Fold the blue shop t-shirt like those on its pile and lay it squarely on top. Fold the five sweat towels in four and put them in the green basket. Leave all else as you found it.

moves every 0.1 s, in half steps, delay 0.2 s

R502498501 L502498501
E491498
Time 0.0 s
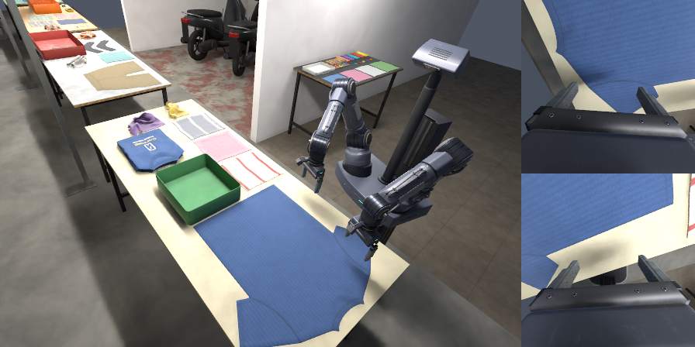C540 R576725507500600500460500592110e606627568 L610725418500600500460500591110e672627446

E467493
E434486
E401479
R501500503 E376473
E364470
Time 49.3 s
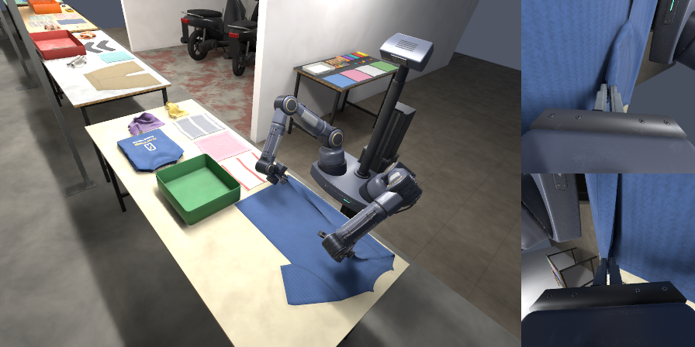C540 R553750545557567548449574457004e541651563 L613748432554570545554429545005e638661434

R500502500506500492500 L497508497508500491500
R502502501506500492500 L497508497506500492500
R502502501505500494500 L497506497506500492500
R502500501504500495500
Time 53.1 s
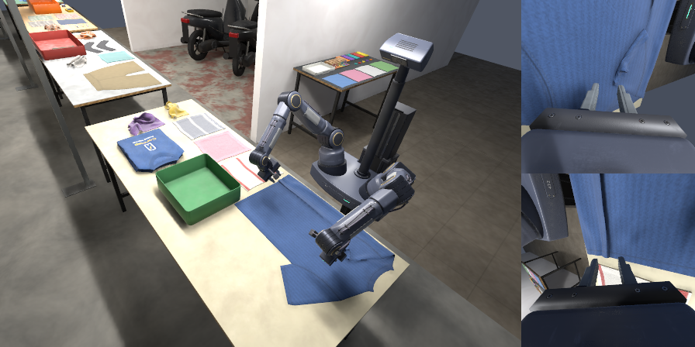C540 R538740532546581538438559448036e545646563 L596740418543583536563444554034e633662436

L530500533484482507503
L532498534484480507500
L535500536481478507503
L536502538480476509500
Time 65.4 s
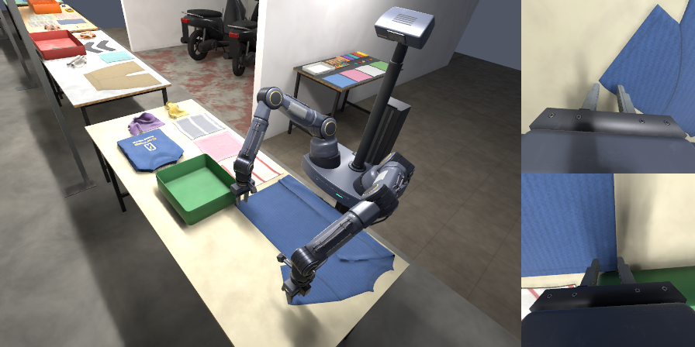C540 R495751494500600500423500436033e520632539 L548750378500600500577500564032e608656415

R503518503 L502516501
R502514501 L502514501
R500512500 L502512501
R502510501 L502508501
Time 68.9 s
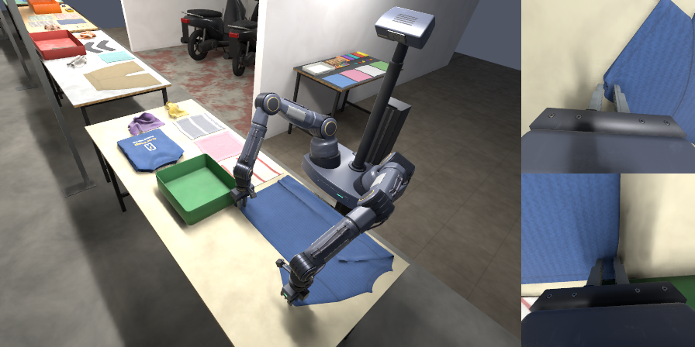C540 R495758494500600500423500436019e518637537 L548758378500600501577500564018e607662414

hold
hold
R502506501499500502495 L503506503499500502496
hold
hold
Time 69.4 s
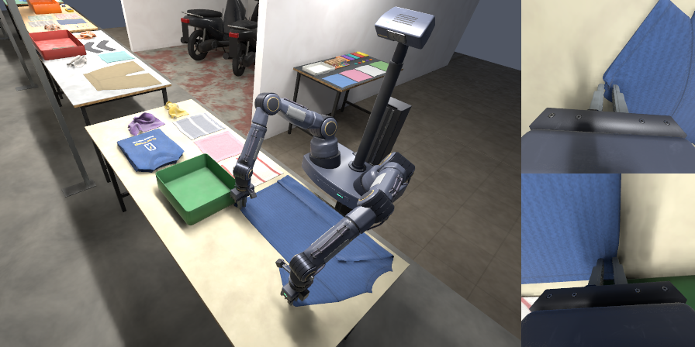C540 R495758494500600500423501436015e518637537 L548758378500600501577500564015e607662414

hold
R502506501500500500497 L500506503501500498497
R502508501500500500505
hold
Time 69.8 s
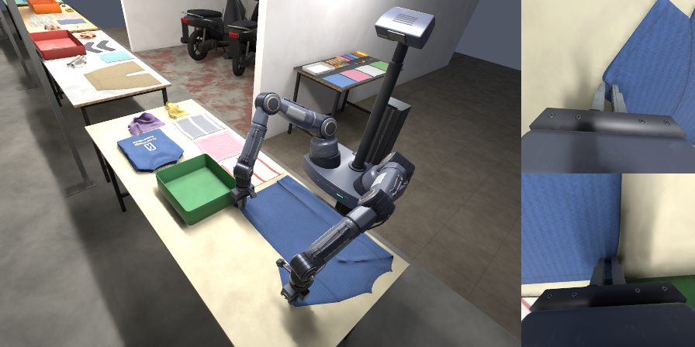C540 R495758494500600500423500436011e518637537 L548758378499600500577500564012e607661414

hold
R502508501500500500504 L502506501499502502497
hold
R503508500500500500508 L503506503500500500504
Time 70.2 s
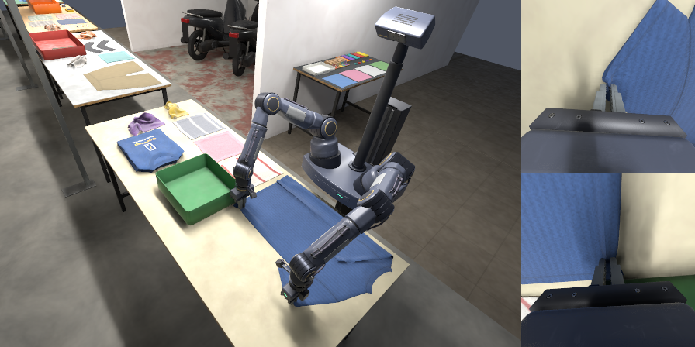C540 R495758494500600500423500436008e518637537 L548758378500600501576500564008e607662414

hold
R503508503500500500490 L502506501500500500495
hold
L502506504
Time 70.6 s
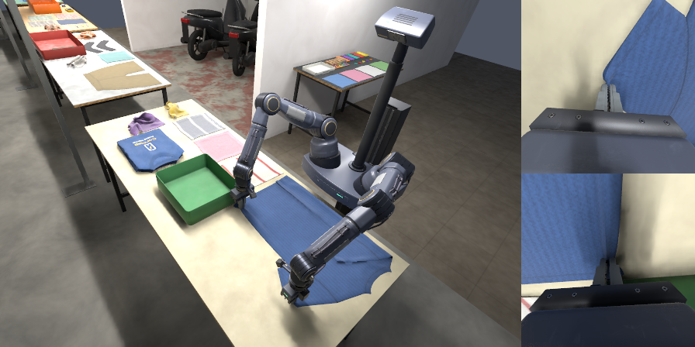C540 R495758494500600500423500436005e518637537 L548758378500600500577500564003e607662414

hold
hold
hold
hold
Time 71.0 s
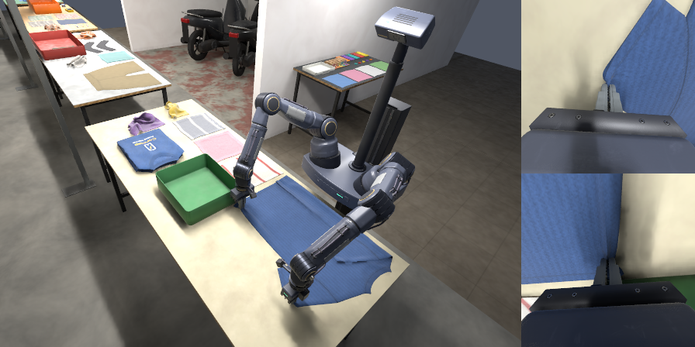C540 R495758494500600500423500436003e518637537 L548758378499600500577500564002e607662414

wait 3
R503498503 L503496503
R505486504 L505484504
R506478502 L506476505
R506472502 L505470507
R505472504 L503470505
R503474503 L503472503
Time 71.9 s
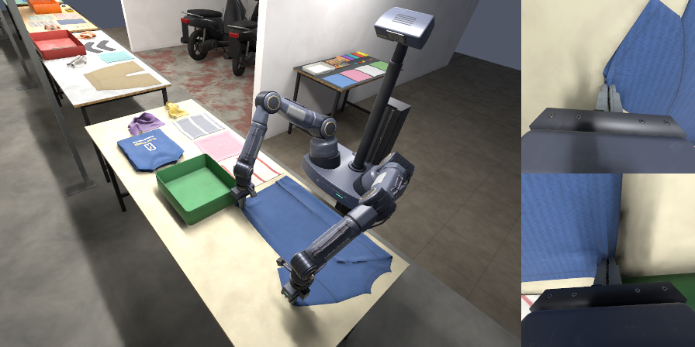C540 R495755494500600500423500436002e519635538 L548755378500600500577500564002e608659414

R503484503 L503482503
hold
hold
hold
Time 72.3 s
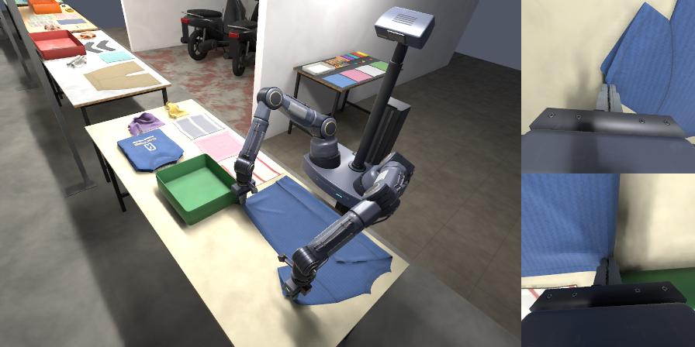C540 R496751494500600500423500436002e520632539 L549750379500600500577500564002e609655414

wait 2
R502494501497500503500 L506486505
R503490503496500505500 L511472509497500503500
R506488505496500505500 L514462511
R508488506496500505500 L517460511497500503500
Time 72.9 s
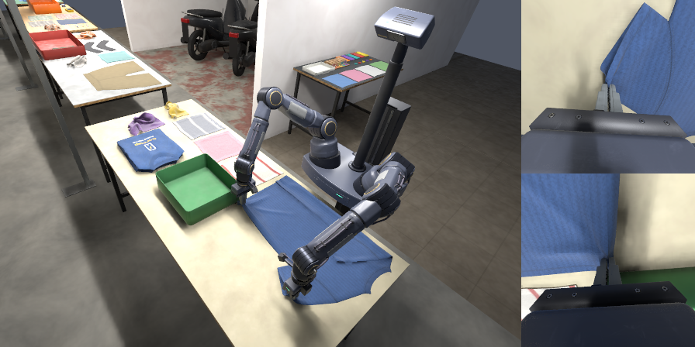C540 R496750494499600500423499436002e520631540 L549749379500600500577500564002e610654414

R506486505495500506500 L517458514496500505500
R506484505495500506500 L520454517496500505500
R509484508495500506500 L523452519496500505500
R511484509495500506500 L525450520496500505500
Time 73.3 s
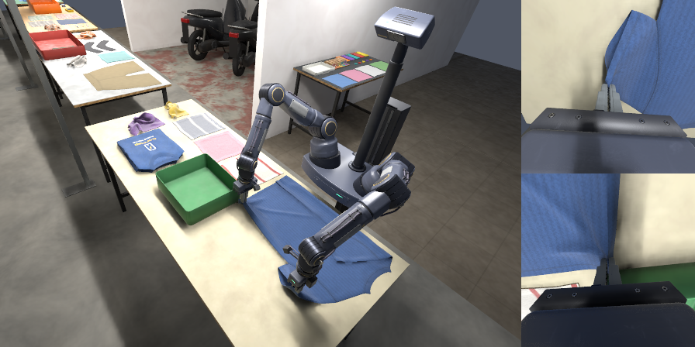C540 R497748495496600496423494436002e522628541 L552741381497600498577504564002e615643415

R511482509494500508500 L529446524495500506500
R511482509492500509500 L532446527495500506500
R512482510492500509500 L538448529494500508500
R515482513491500511500 L542448534494500508500
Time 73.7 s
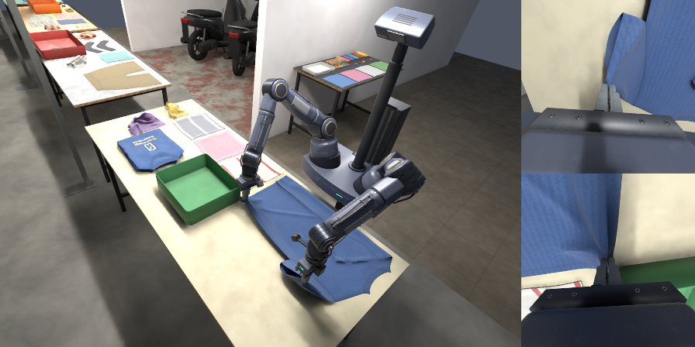C540 R499745497491599492424488436002e525623543 L557730386493600494576509564002e622631418

R515484513491500511500 L545452537494500508500
R517486514492500509500 L545456537494500508500
R517488514492500509500 L546462538492500509500
R519490515491500511500 L548466539492500509500
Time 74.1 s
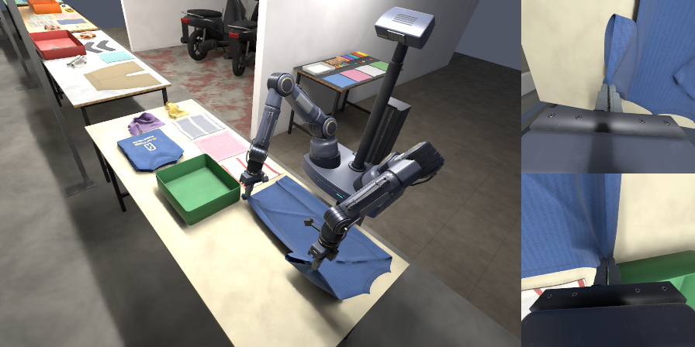C540 R501741499483598486425478437002e531617543 L566720393487599489576517563002e633617424

R519494515491500511500 L546472538492500509500
R519494515492500509500 L545478537494500508500
R520496514492500509500 L543484536494500508500
R517496514494500511500e558494420 L540488533494500508500
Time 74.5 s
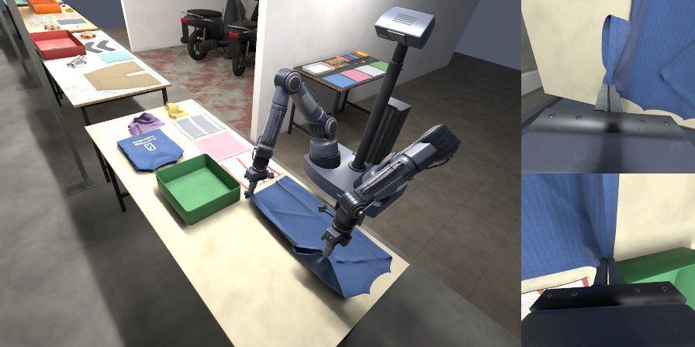C540 R504739502478596481427470439002e538611538 L574713399481597484574525562002e644607432

R514496511495500509500e554502425 L537492530495500509500
R511496512494500508500e542506439 L536492529495500506500
R511496512494500508500 L532494527495500506500
R510496510494500508500 L527494524496500505500
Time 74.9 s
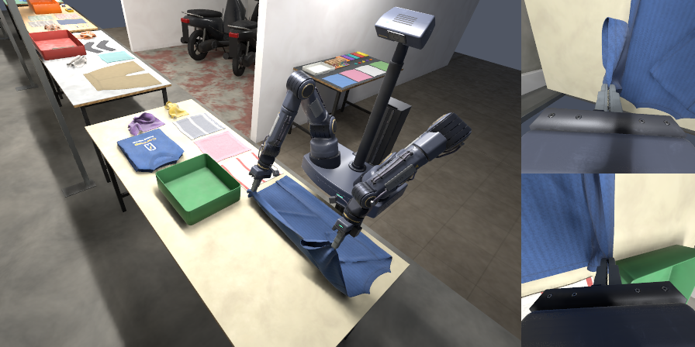C540 R508738504471592475429462441002e549610524 L583710407475594479572533561002e652602440

R506498508 L517496514497500503500
L506498505
hold
hold
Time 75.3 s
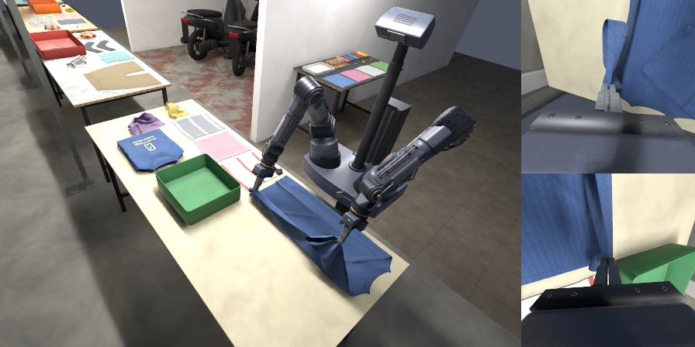C540 R510738506467590472431456442002e555611516 L589709412472593477571537560002e657599445

hold
hold
R500500500 L500498500 B499500500
R497500497 L496498499 B498500500
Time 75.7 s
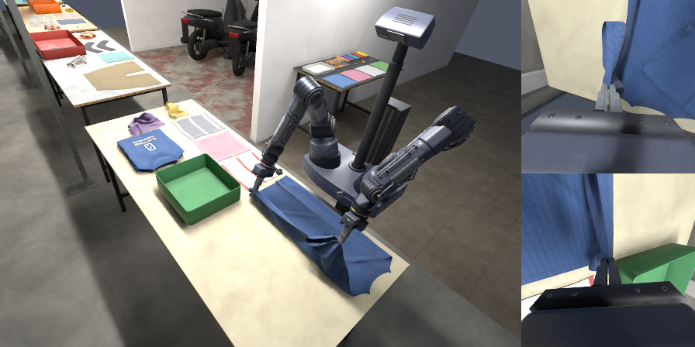C540 R510738506467590472431456442002e555611516 L589709412471593476571537560002e657599445

R494498498 L494498498 B496500500
R494498498 L494498498 B495501500
R493498496 L493498496 B495501500
R491498492 L491498492 B494501500
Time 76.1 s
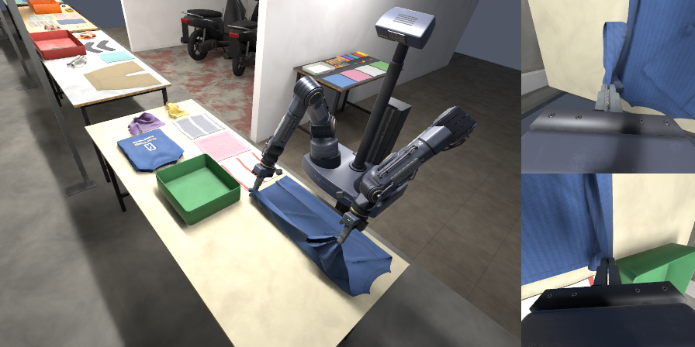C540 R510738506467590472431456442002e555611517 L589709412472593476571537560002e657599445

R486498491 L488498493 B493500500
R486500491 L488498493 B491501500
R486498491 L485498493499500502500 B490501500
R485498490 L483498489 B489501499
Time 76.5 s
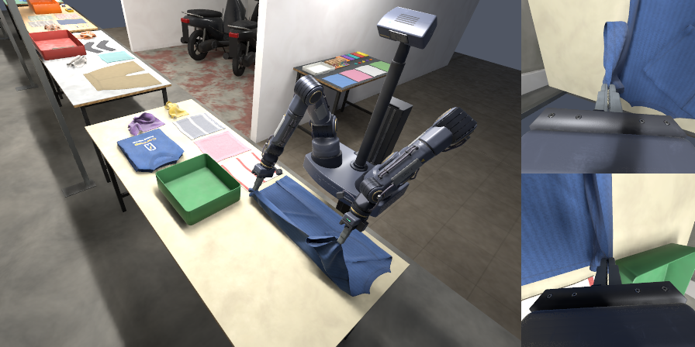C540 R510738506467590472431456442002e555611520 L589709412472593477571537560002e658600445

R480498489 L482498488 B489501499
R479500488 L479498488 B488501500
R479500485 L480500486 B487501500
R480498486 L482498488 B487501500
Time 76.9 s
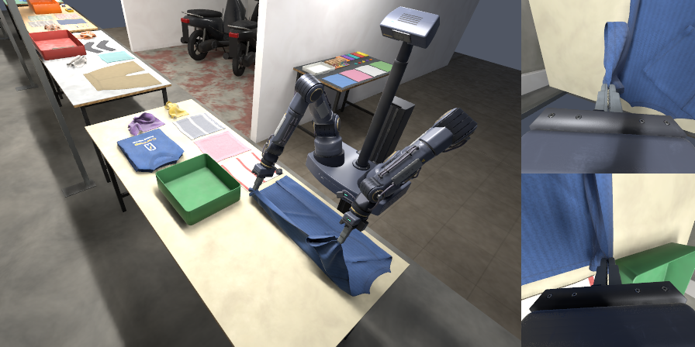C540 R510738506467590472431456442002e556612525 L588709412471593476571537559002e659601445

R477498487 L479498485 B486502500
R476498485 L476498485 B485502500
R477498484 L476498485 B485501500
R474498484 L474498484 B484501500
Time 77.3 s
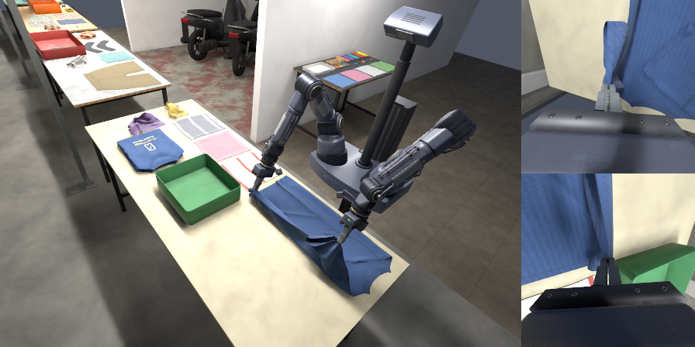C540 R510738506467590472431456442002e557612531 L588709412471593476571537559002e660603446

R473500486 L473498483 B484502499
R473498483 L473498483 B483502499
R472498480 L474498481 B483502500
R471498482 L473498483 B483501500
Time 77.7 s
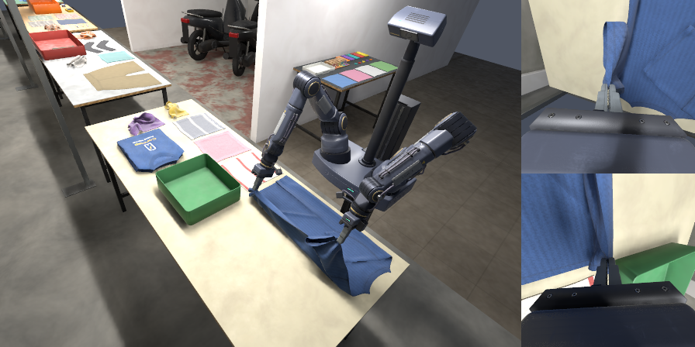C540 R510738506467590472431456442002e557614541 L588709412471593476571537559002e662605447

R471498482 L471498482 B482502500
R473498483 L471498482 B482502500
R474498481 L474498481 B483502500
R472498480 L474500481 B483501499
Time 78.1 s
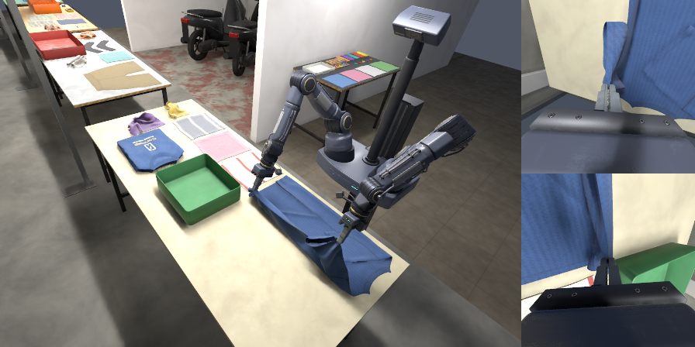C540 R509738506466590472431456442002e555618554 L588709412471593476571537559002e664608448

R471500482 L473500483 B483501499
R474498484 L474498484 B483502500
R474498481 L474496481 B483502500
R474498481 L475498483 B484502500
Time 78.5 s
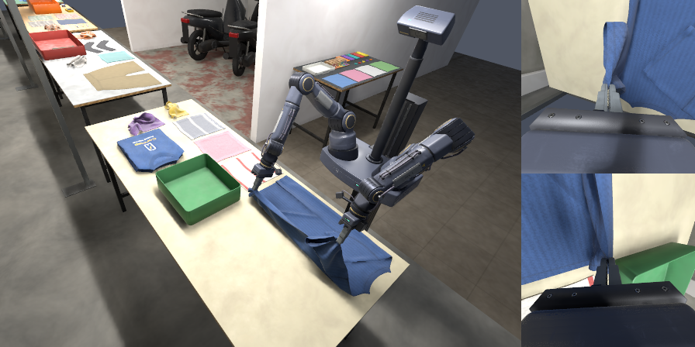C540 R509738506467590472431456442002e555622562 L588710412471593476571537559002e666611449

R475498483 L477498484 B485501500
R474498484 L476500485 B485501500
R477498484 L476498485 B485501499
R479498485 L477498487 B485502499
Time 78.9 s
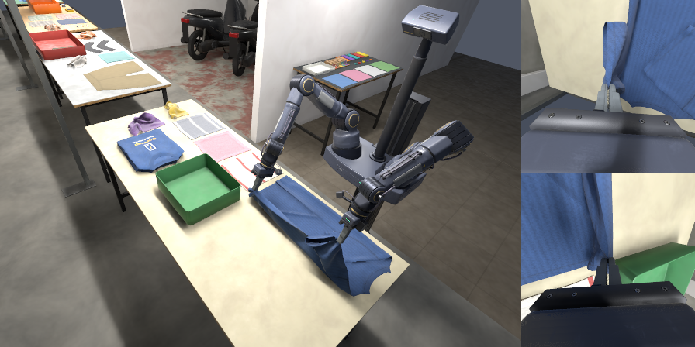C540 R509738506467590472431456442002e557627567 L588709412471593476571537559002e667614451

R480498486 L479498485 B486502500
R482498488 L481498485 B487501500
R482498488 L482498488 B488501500
R482498490 L483498489 B489501500
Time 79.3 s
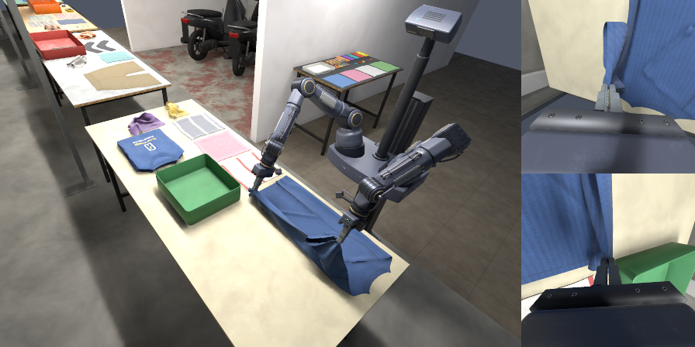C540 R510738506467590472431456443002e560631571 L588710412471593476571537559002e669618453

R485498490 L485498490 B490501500
R485498490 L488498490 B491501500
R486498491 L488498493 B492501500
R491498492 L489498494 B493501500
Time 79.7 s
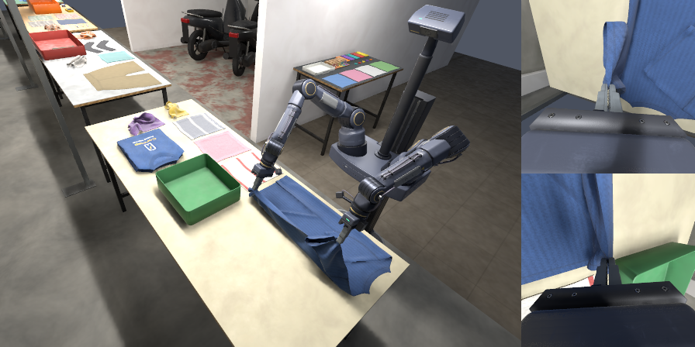C540 R509738507467590472431456443002e562634573 L588709412471593476572537559002e670621454

R492498494 L491498495 B493501500
R494498495 L494498495 B495500500
R495498496 L495498496 B496500500
R497498497 L496498499 B497500500
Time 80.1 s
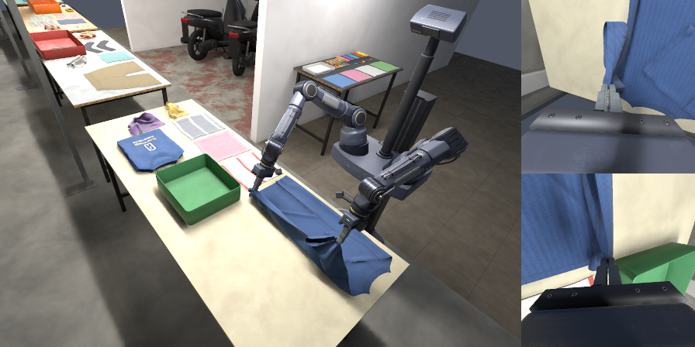C540 R510738506467590472431456443002e564636574 L588709412471593476571537559002e671622455

R498498499
L502498501
hold
hold
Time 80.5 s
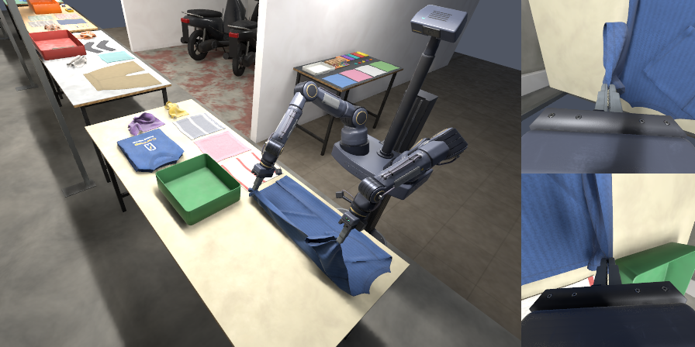C540 R510738506467590472431456443002e564637575 L588709412471593476571537559002e671623456

hold
hold
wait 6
R505498504497500503500 L511500509497500503500
R509500508496500505500 L520502516496500505500
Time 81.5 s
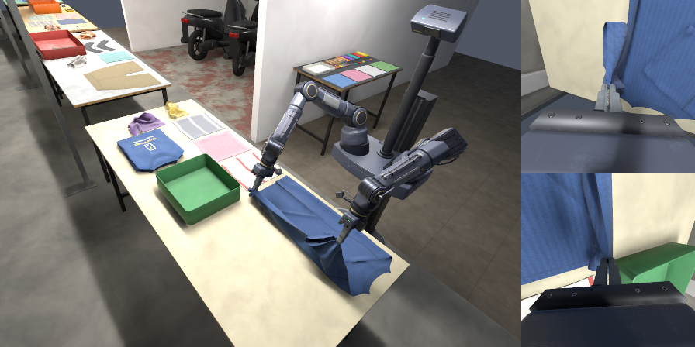C540 R509738506467590472431456443002e564637575 L588709412471593476571537559002e671623456

R514500509495500506500 L528504523495500506500
R511500509495500506500 L528504523495500506500
R511500509495500506500 L530506524494500508500
R512502510494500508500 L532508524494500508500
